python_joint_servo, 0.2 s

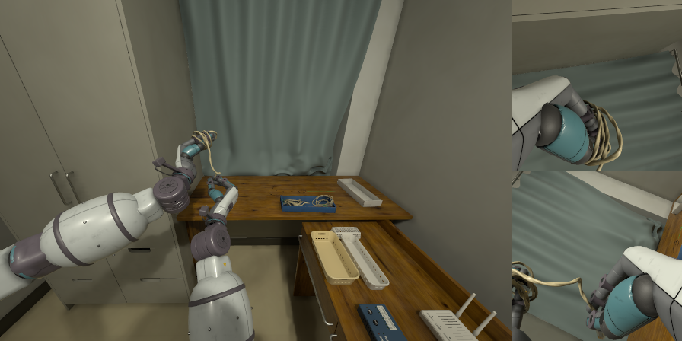R joints 32 -23 -24 104 -59 -30 130, 774 162 474, 77 59 24, 60 -80 4, 0, tips 22 46 154, 30 64 155, 6 62 155. L joints 78 53 -61 114 146 46 25, 810 176 640, 57 -66 48, -76 -65 0, 0, tips 21 -54 152, 30 -65 156, 6 -56 152. Torso joints 520. Base. Head 0 23. Camera 179 0 770, 92 0 -39, 0 -100 0
right.servo_j([0.567, -0.408, -0.414, 1.807, -1.037, -0.518, 2.265])
right.gripper.move(0.000)
right.move_thumb(0.022, 0.046, 0.154)
right.move_index(0.030, 0.064, 0.155)
right.move_middle(0.006, 0.062, 0.155)
left.servo_j([1.368, 0.926, -1.064, 1.985, 2.547, 0.799, 0.429])
left.gripper.move(0.000)
left.move_thumb(0.021, -0.054, 0.152)
left.move_index(0.030, -0.065, 0.156)
left.move_middle(0.006, -0.056, 0.152)
torso.move(0.520)
base.move(0.000, 0.000, 0.000)
head.move(0.002, 0.400)

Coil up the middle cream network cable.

right.servo_j([0.569, -0.417, -0.449, 1.777, -1.271, -0.607, 2.446])
right.move_thumb(0.022, 0.055, 0.151)
right.move_index(0.030, 0.059, 0.153)
right.move_middle(0.006, 0.057, 0.153)
left.servo_j([1.359, 0.891, -1.050, 1.998, 2.582, 0.901, 0.327])
left.move_thumb(0.025, -0.080, 0.140)
left.move_index(0.028, -0.041, 0.145)
left.move_middle(0.007, -0.053, 0.150)
base.move(0.000, 0.000, 0.001)
head.move(0.003, 0.398)
